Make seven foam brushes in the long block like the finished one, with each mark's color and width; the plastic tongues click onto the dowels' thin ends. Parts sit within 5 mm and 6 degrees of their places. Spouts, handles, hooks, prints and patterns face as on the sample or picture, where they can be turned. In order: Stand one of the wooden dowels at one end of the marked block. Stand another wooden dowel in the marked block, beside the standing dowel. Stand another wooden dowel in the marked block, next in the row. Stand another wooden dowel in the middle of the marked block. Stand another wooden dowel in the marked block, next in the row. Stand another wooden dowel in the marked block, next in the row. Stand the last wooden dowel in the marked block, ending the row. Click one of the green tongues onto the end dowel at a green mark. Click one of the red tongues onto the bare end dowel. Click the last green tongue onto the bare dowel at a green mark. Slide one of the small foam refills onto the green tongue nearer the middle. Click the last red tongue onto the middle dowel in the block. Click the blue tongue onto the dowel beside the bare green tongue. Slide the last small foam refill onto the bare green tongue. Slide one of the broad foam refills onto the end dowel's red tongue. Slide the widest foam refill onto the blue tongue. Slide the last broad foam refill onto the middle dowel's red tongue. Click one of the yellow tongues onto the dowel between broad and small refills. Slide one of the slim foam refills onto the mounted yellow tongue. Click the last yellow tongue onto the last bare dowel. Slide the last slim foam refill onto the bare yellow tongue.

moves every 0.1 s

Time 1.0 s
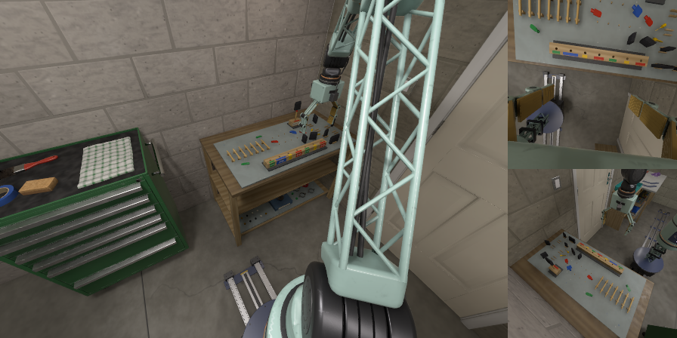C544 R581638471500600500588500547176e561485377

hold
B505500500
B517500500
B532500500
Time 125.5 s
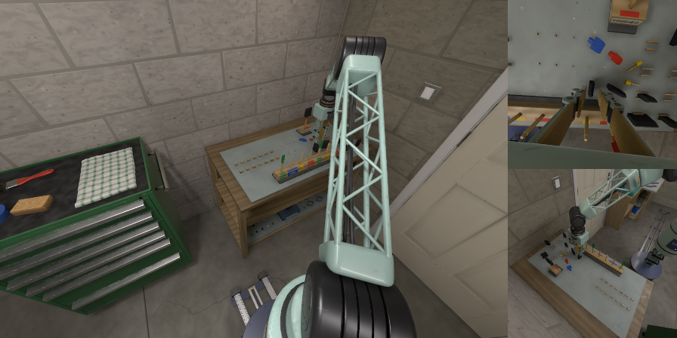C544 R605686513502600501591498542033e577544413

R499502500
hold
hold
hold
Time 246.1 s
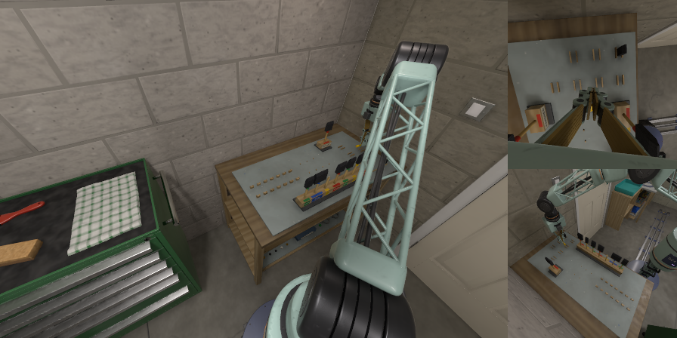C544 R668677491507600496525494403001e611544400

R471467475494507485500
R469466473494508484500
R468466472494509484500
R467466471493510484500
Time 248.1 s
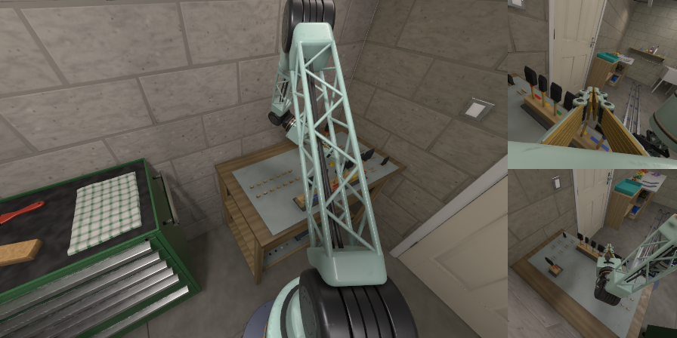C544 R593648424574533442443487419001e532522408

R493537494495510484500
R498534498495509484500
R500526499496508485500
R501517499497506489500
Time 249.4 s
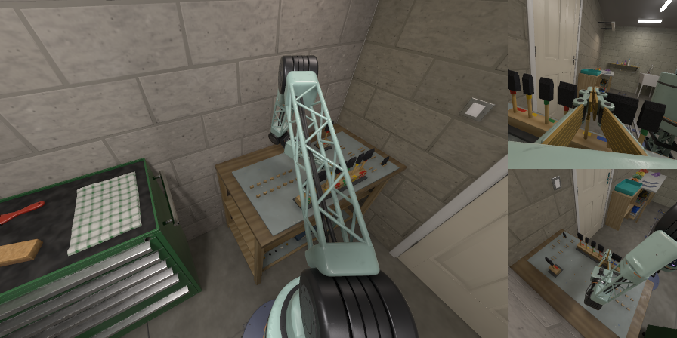C544 R591664422569506428427500431001e534557423

R501508500
R500507500
hold
hold
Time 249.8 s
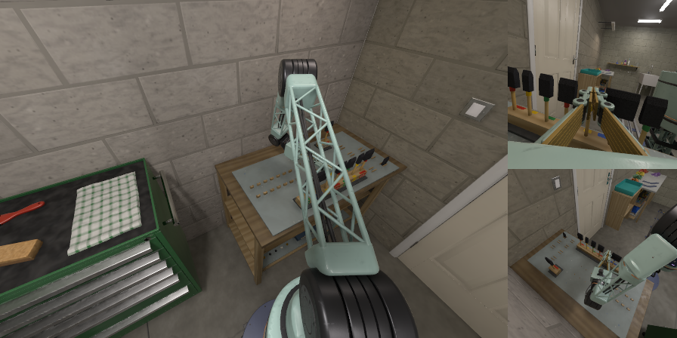C544 R591667422569506427427500431001e534560424

R500500500
hold
hold
R500503500
R500505500
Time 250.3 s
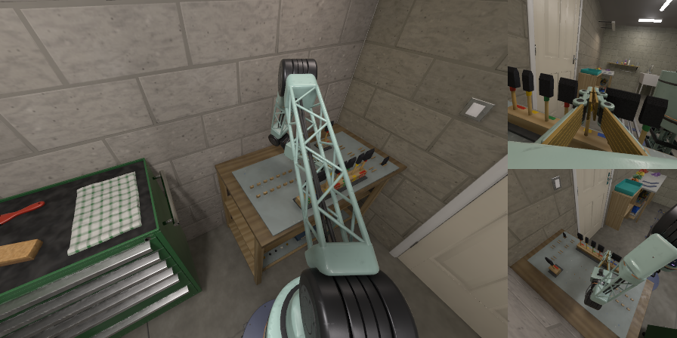C544 R591667422569507428427500431001e534560424

R500507500
R500508500
R500507500
R500506500
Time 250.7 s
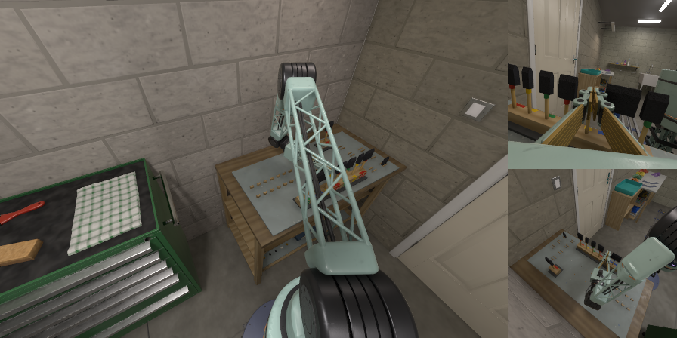C544 R591669422569505427427500431001e534563425

R501504500
R501500500
R501497499
R500495499
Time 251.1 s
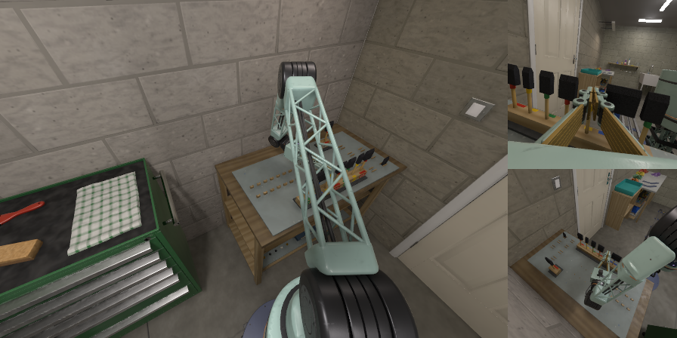C544 R591669422569506428428500431001e534562424

R500495500
hold
hold
hold
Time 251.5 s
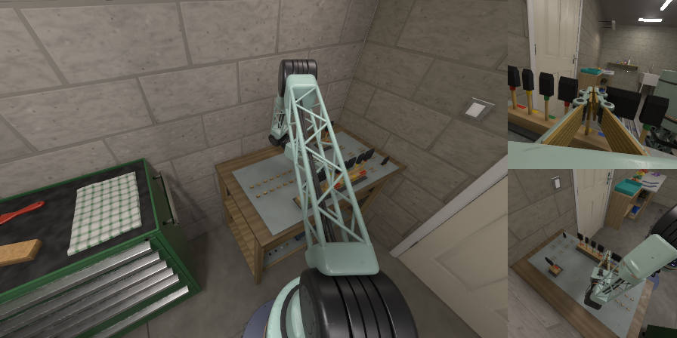C544 R591668422569507428427500431001e534560424

R500503500500500500510
R500505500500500500508
hold
hold
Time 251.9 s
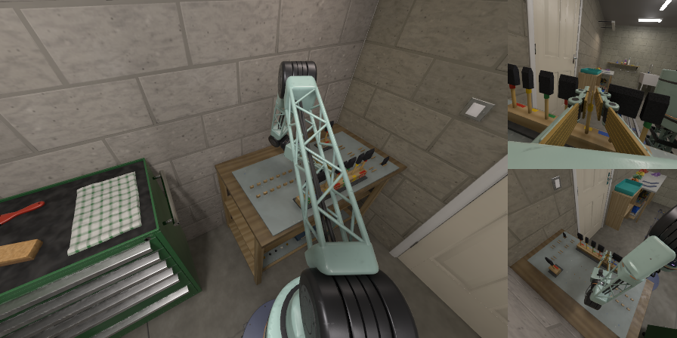C544 R591669422569506428427500431016e534562424

hold
R499499500
R498493501
R498485503
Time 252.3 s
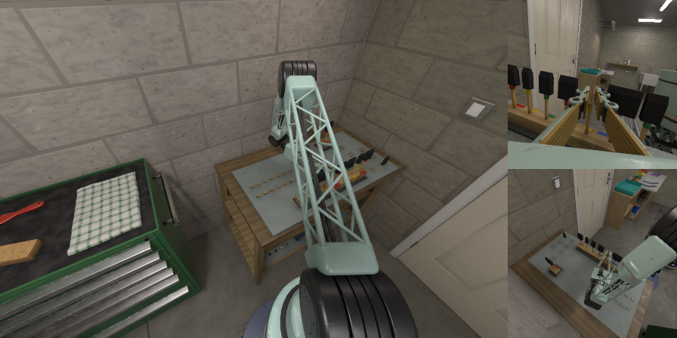C544 R591669422569506428427500431014e534561424

R496472505
R496462507500500501500
R501460510500499503500
R509465512501497505500
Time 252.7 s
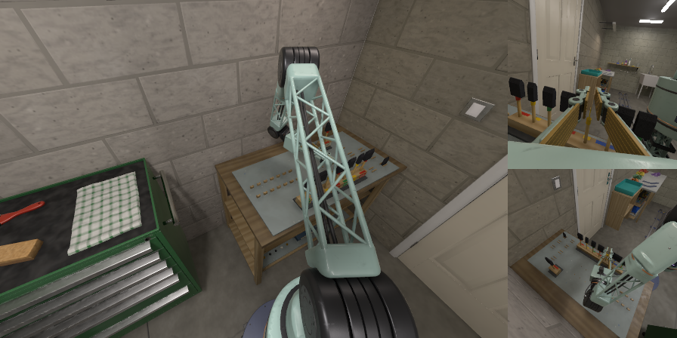C544 R590656425569508428428499431014e533549420

R520473514501494509500
R530480515501492512500
R538486517502490514500
R541489518503489515500
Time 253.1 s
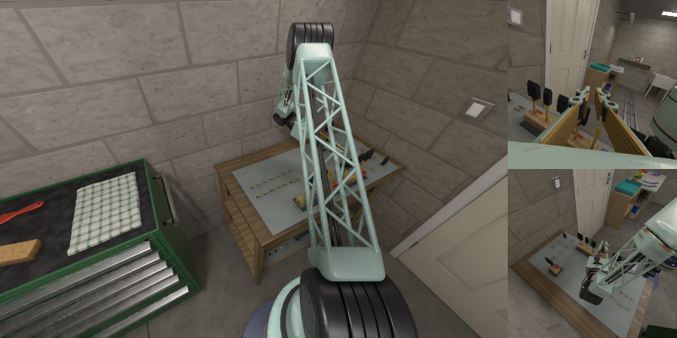C544 R599645431573519434435490425014e539533414

R544492518503489516500
R546494520503488516500
R549497521503488516500
R550497522504488516500
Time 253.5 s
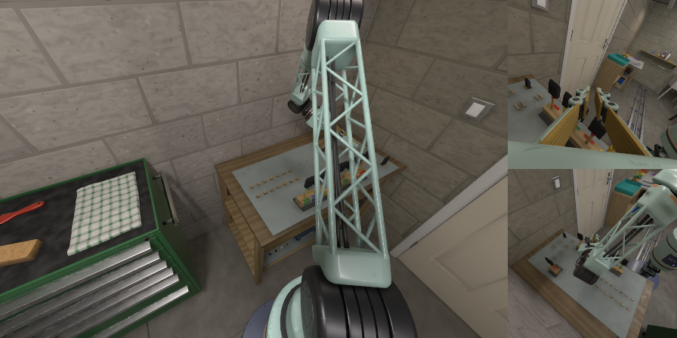C544 R618642439575538446450479416014e550519406

R551500523504488516500
R551502522504488516500
R552505522504488516500
R551509522505487516500
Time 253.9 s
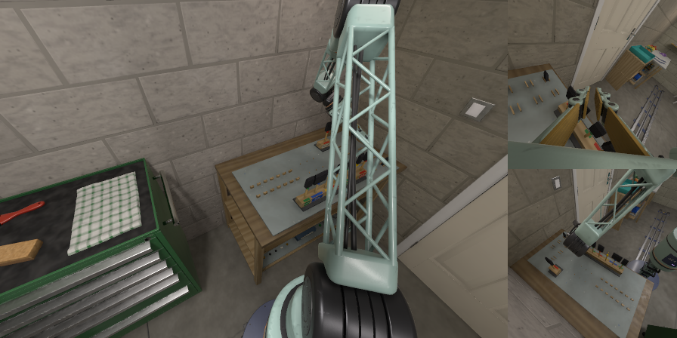C544 R643642449570559460471472408014e566511399

R549514522505487516500
R548517521505488516500
R547523521505488516500
R546526520505488516500
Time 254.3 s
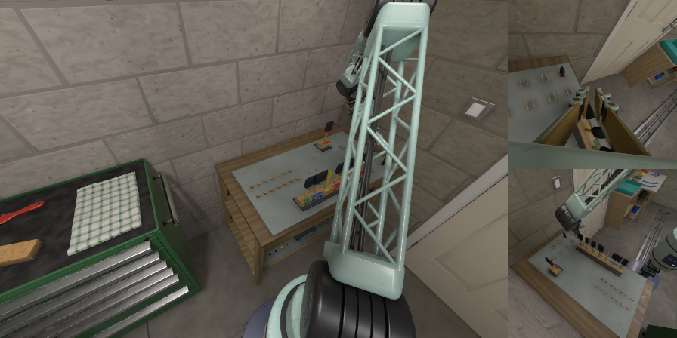C544 R663649458559576473492472404014e582511394

R544529520505488516500
R545533520505488516500
R544534519505488516500
R544533519506488516500
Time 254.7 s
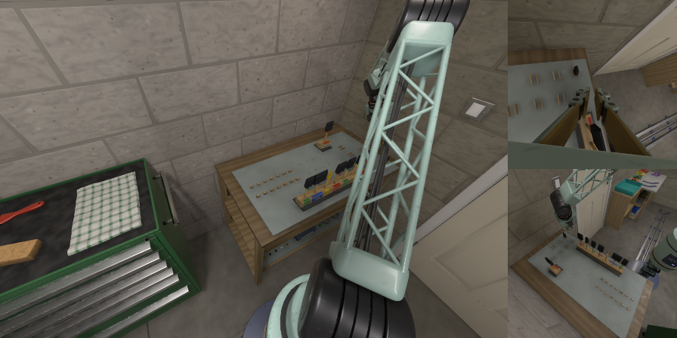C544 R682662466542589483513476404014e601521393

R545533519506488516500
R544534519506489516500
R541533518505489515500
R537530516505490514500
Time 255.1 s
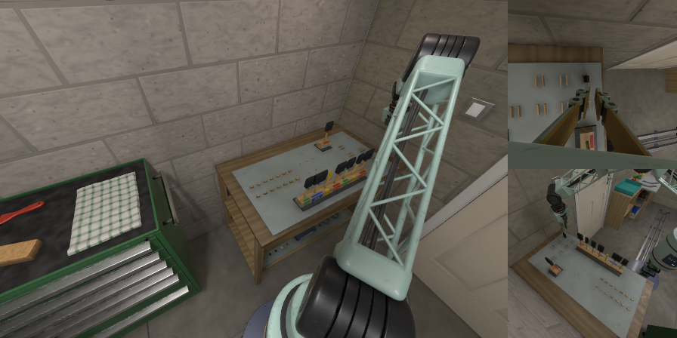C544 R700675474522597492532485407014e622542392

R528528512505490513500
R516526508505490513500
R506519504505492511500
R501513502504495508500
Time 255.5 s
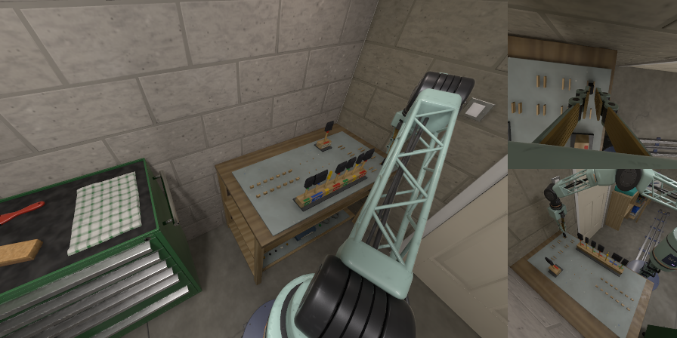C544 R708685477504600498546497411014e635563391

R499507500503497504500
R499503501
hold
hold
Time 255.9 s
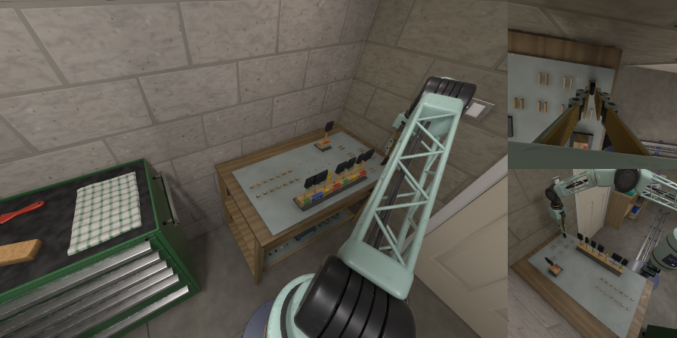C544 R708686477500600501549500413014e637564390

hold
hold
R500500500500500501517
hold
R500501500500500500500
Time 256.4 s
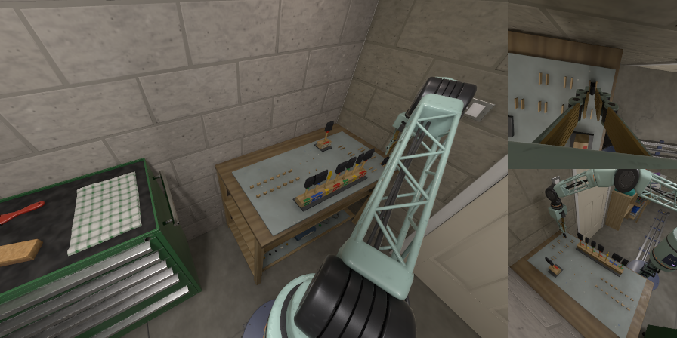C544 R708686477500600501549501413014e637565390

hold
R500500500
hold
R500501500
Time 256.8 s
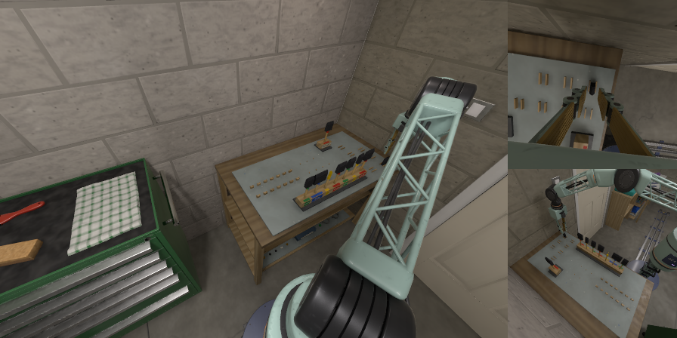C544 R708686477500600501549501413031e637565390

R500507500
R500513500
R501520500500501500500
R501522500
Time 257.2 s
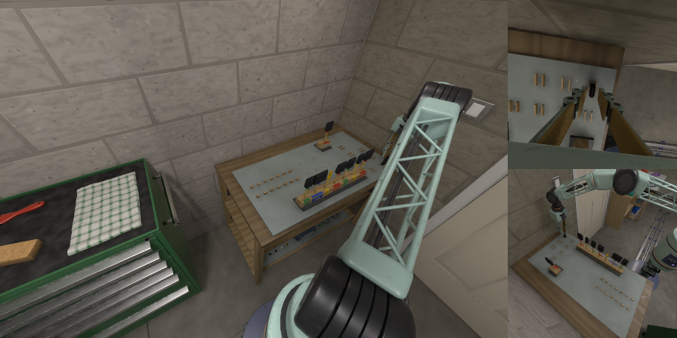C544 R708693477500600501548501412031e638568390

R500518500
R499512499
R500506500
hold
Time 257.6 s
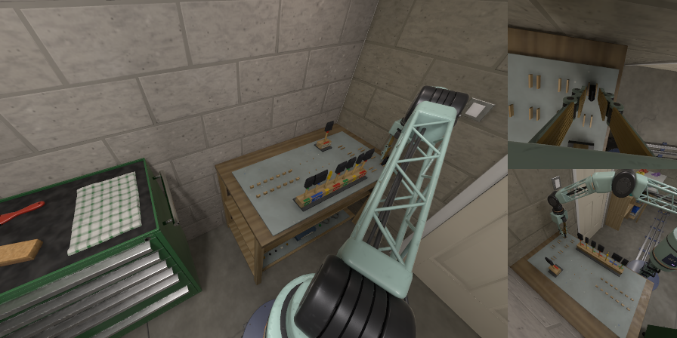C544 R708697477500600501548501412031e638572391

R500501500
hold
hold
R501500501500500500469
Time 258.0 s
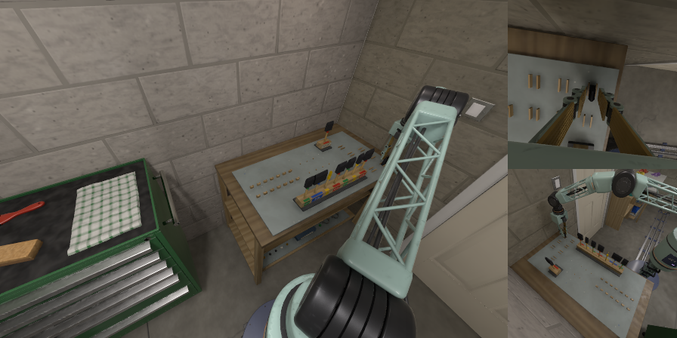C544 R708698477500600501548501412031e638571391

hold
R500500500
hold
hold
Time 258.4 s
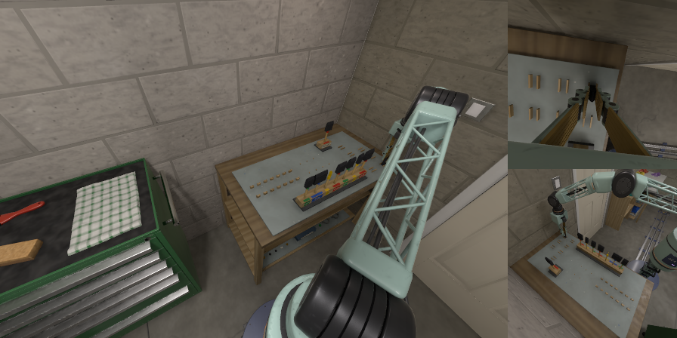C544 R708697477500600501548501412015e638572391

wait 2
R500499500
R500496500
R500489500500502500500
R499481499500503500500
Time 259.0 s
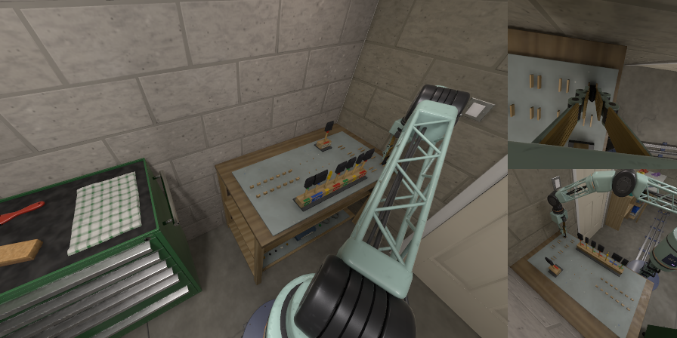C544 R708695477500600501547501412015e638570390

R492470496500506500500
R482459491499509500500
R475450487499511500500
R473449486499512501500
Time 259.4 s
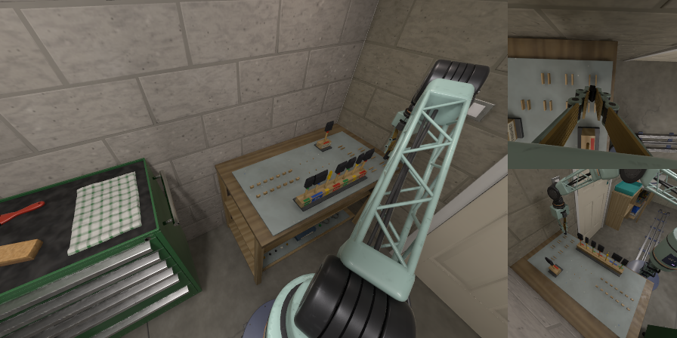C544 R703682475501600502538501407015e633549387

R473451486498512502500
R473450486498512502500
R473451486498512502500
R472452485498512502500
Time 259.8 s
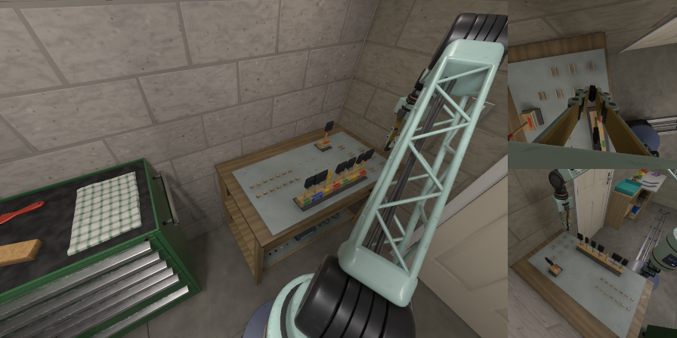C544 R690658468502600502518502402015e624525381

R470458485498512502500
R467464483498512502500
R463471481498512501500
R460477479498512501500
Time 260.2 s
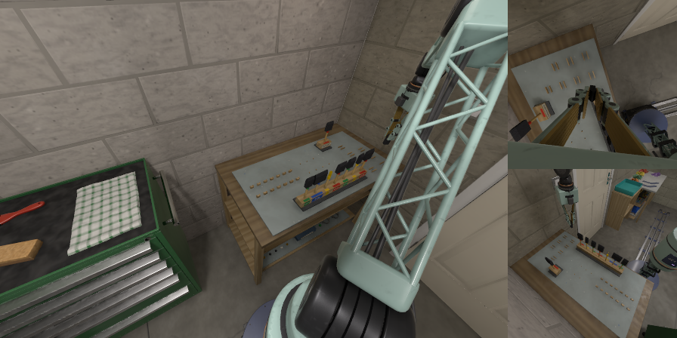C544 R676643461502600502501502400015e613505373

R456485478499512502500
R453492476498512502500
R450496474498512502500
R448498474498512502500
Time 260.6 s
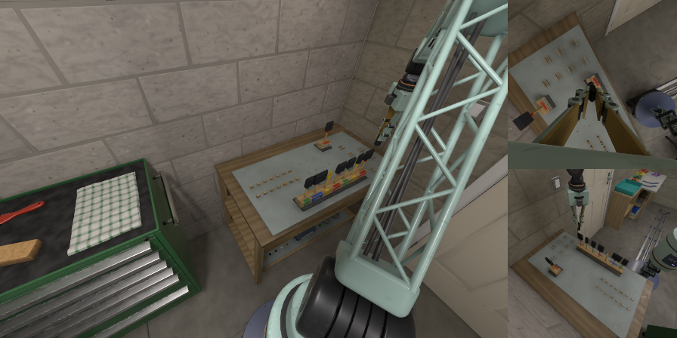C544 R659638452502600502485502401015e601490366

R448499473498511502500
R449501473498511502500
R448501473499512502500
R448500474499512502500
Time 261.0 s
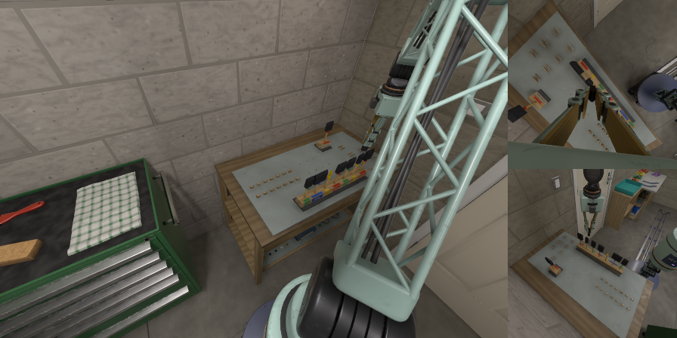C544 R635638440502600502466502406015e589478359

R448500474498512502500
R448500474498512502500
R450504474498512502500
R451507474498512502500
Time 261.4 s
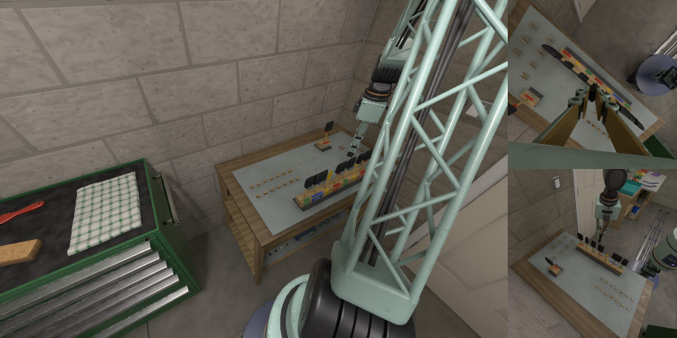C544 R615638430502600501452502413015e577469353

R455514477499511502500
R459519479499511502500
R470521485499512502500
R484520492499512502500
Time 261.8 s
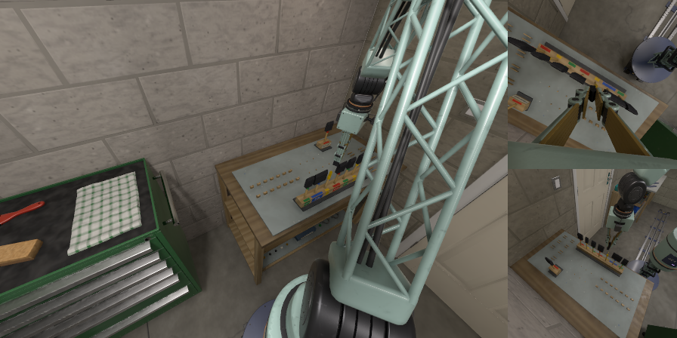C544 R596645420502600501435502424015e569467352

R494516498499509502500
R499511500499506502500
R500506500500503501500
hold
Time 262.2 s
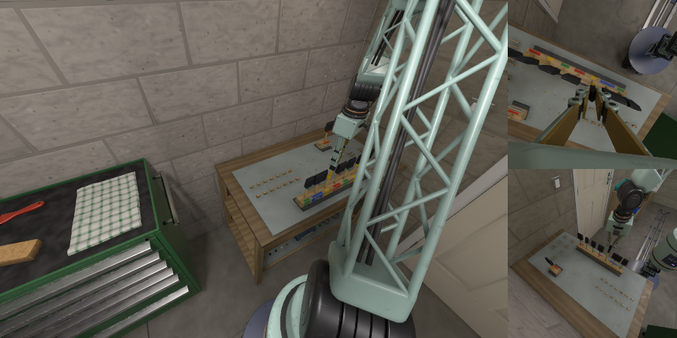C544 R594651419500600500428500430015e570470356

hold
hold
hold
R500502500
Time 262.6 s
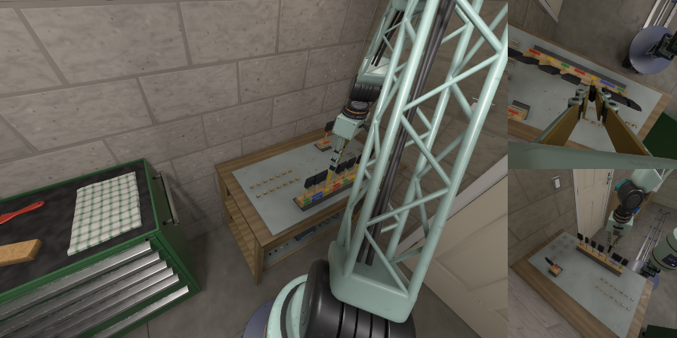C544 R594651419500600500428500430015e570469355

R500504500499500500500
R500507500
R500507500500498500500
R501506500500493500500
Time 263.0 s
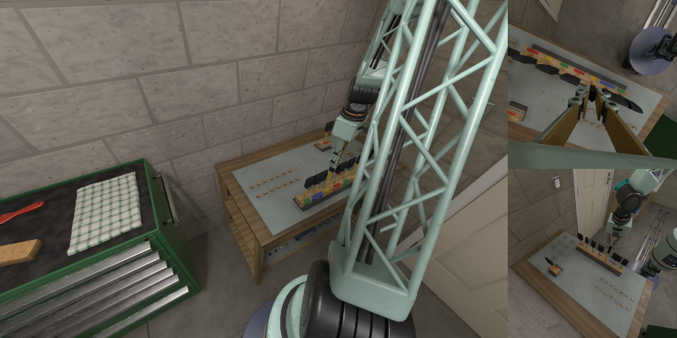C544 R594653419500600499430499429015e571471357

R500505500500488500500
R500505500500484500500
R500504499500482500500
R500503499500481500500
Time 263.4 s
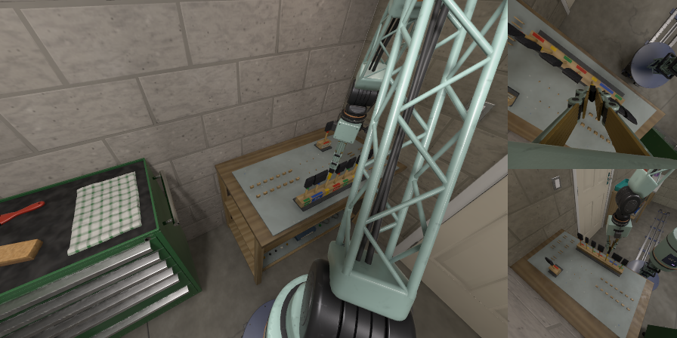C544 R594655419500600499446499416015e572472359

R500504500500481500500
R500504500500481500500
R500504500500481500500
R500503500500481500500
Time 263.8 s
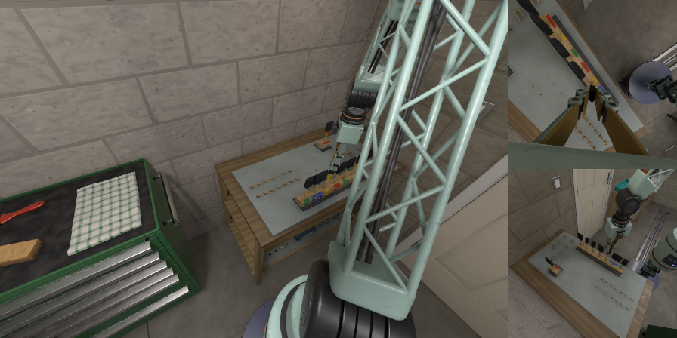C544 R594657419500600499476499403015e572473360

R500504500500481500500
R500504500500482500500
R500504500500482500500
R500505500500481500500
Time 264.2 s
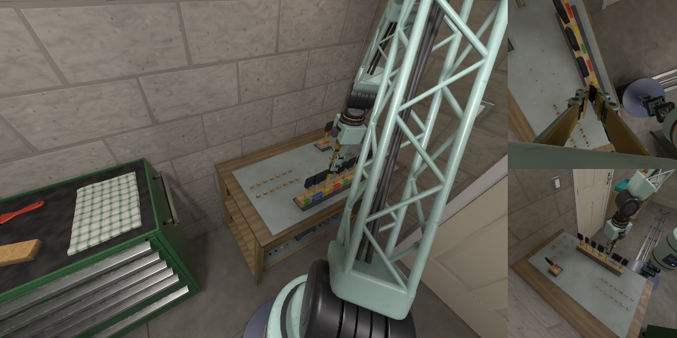C544 R594658419501600499504499400015e572474361

R500506500500481500500
R500505500500481500500
R500504500500481500500
R500505500500481500500
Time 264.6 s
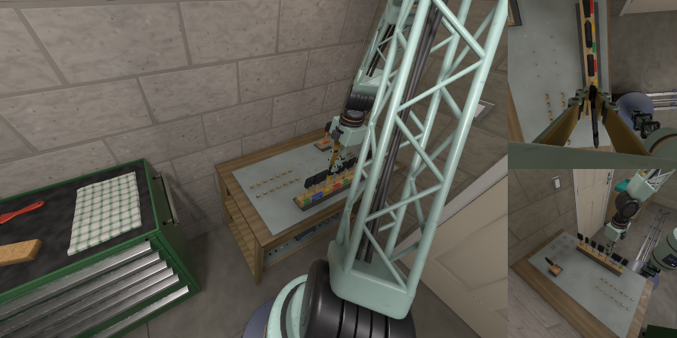C544 R594659419501600499528499404015e572474362

R500506500500482500500
R500507500500485500500
R500508500500488500500
R500510500500493500500
